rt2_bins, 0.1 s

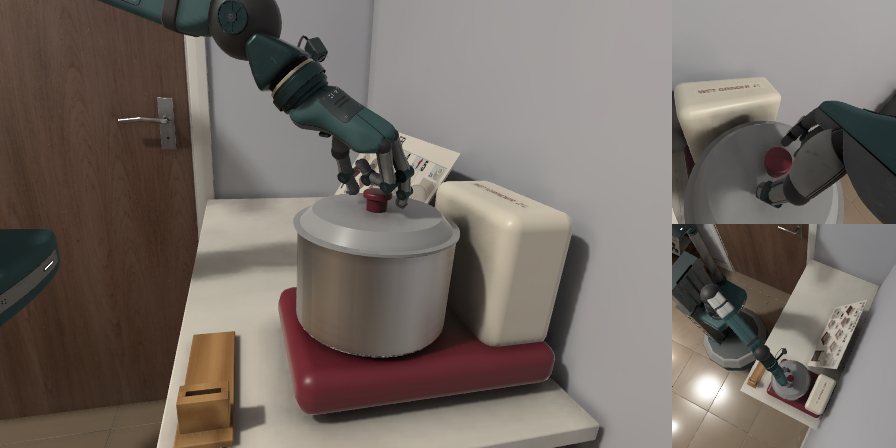R 679 -153 1022, 32 31 -90, 67 -74 -1, 37, tips 16 11 124, 15 82 125, 6 44 74. Base. Camera 556 -629 1149, 15 93 -33, 99 -14 4

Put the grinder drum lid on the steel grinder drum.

0 123 129 138 123 125 132 158 128 128 128 128 128 128 128 128 128 128 128 128
